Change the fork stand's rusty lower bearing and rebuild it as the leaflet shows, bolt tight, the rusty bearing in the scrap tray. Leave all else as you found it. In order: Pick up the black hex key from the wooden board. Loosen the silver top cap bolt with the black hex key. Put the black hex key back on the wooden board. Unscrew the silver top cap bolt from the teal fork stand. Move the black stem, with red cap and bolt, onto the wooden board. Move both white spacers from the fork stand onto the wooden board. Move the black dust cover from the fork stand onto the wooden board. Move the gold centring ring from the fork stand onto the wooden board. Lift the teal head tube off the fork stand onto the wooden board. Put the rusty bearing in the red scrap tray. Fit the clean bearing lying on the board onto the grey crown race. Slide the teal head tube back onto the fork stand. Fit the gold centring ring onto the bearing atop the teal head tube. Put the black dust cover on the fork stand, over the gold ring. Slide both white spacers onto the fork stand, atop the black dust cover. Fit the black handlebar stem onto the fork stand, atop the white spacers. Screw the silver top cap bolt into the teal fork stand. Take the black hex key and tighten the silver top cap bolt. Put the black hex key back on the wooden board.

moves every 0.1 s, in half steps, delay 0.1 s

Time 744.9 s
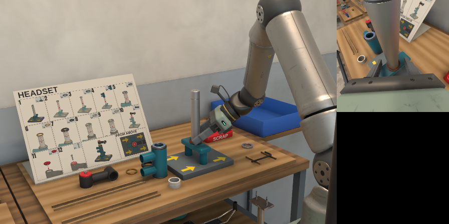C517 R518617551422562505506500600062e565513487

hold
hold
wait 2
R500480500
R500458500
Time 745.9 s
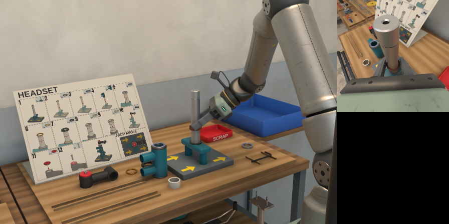C517 R518603551422562505506500600039e568507480

R500404500
R500404500
R500408500
R501418504
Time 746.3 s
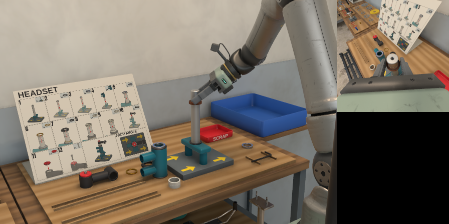C517 R518581551422562505506500600039e571501469

R508442529501506502500
R515476560501514502500
R521520581500516500500
R527554592500516500500e479538571
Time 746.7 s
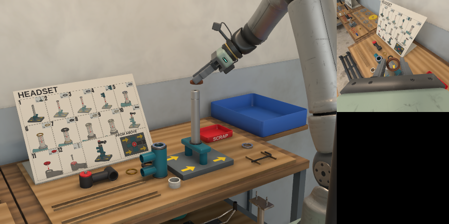C517 R520569557422562509511500599039e573500468

R528572596500516500500e479548579
R528576596500516500500e485554579
R530576596502514501500
R530576596502514501500
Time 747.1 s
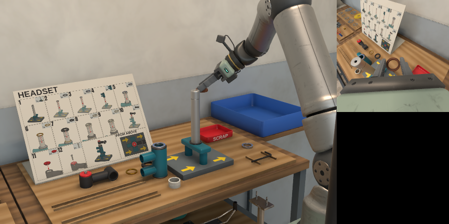C517 R526583578423562517522500598039e569510485

R529574594502516499500
R527574594502516499500
R527580592500514500500
R525586586500514500500
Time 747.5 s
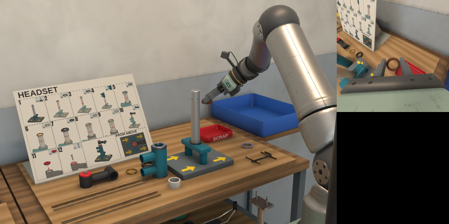C517 R532599598426562525532500595039e569526501

R522596569502516499500
R516602549502516501500
R508592527502514501500
R503578510502510499500e492536517
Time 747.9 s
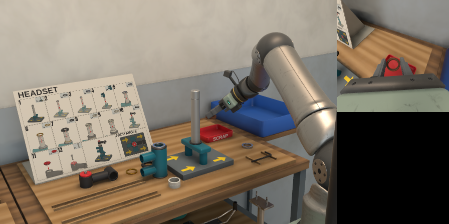C517 R536620614428562533542500591039e571543514

R500554500499506498500
R500536500500504500500
R502524499
R500522500500502500500
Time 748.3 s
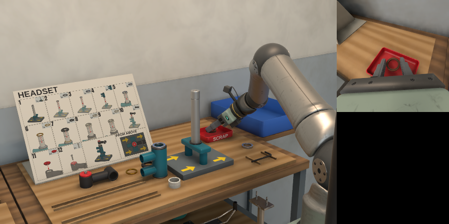C517 R537633615430562537547499589039e570549517

R500514500
R500504500
hold
hold
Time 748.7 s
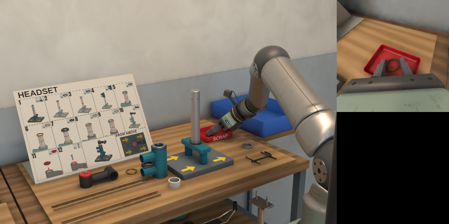C517 R537636615431562538547499588039e570551517

R500500500500500500517
hold
hold
hold
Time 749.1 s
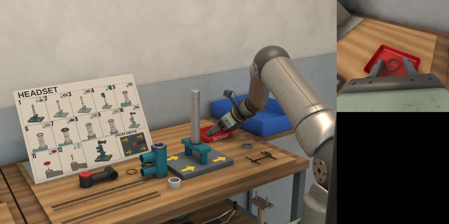C517 R537636615431562538547499588056e570551517

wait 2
R505476494500492500506
R514454483500484500500
R540450457500476500500
R565460431500468500500
